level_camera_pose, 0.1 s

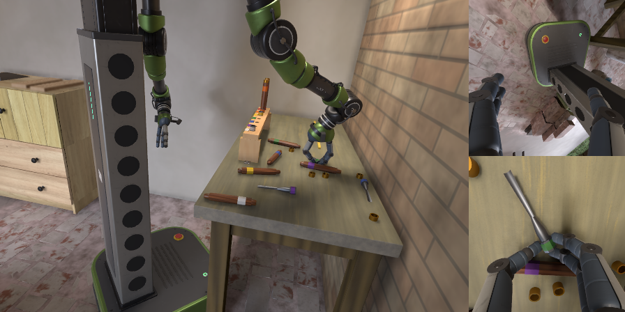R 342 404 951, 11 99 11, 99 -10 -11, 9, tips 0 -15 144, 12 15 147, -12 8 145. L -294 492 1218, 3 92 -38, 38 -36 -85, 126, tips 0 75 145, 12 -74 147, -12 -74 147. Base. Camera 1181, 3 39 92, 100 -8 0
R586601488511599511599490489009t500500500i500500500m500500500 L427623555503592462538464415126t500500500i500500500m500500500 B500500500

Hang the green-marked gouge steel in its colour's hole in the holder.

R585601487512599511599490489000t500514494i500481492m500496498 L427623555502592461538463415126
